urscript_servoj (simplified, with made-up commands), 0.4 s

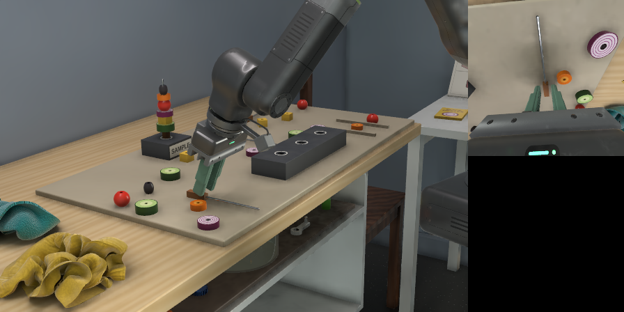R joints -63 46 97 -37 26 77, 404 437 41, 35 12 -93, -31 95 0, 21. Torso joints 477. Base. Camera -524 1080 461, 75 -58 -31, -62 -79 -3
servoj([-1.1051, 0.8040, 1.6876, -0.6469, 0.4546, 1.3482])
rq_move(206)
set_torso([0.477])
set_base([0.000, 0.000, 0.0000])

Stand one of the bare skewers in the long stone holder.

servoj([-1.0998, 0.8285, 1.6998, -0.6954, 0.4216, 1.3973])
set_base([0.000, 0.000, 0.0001])
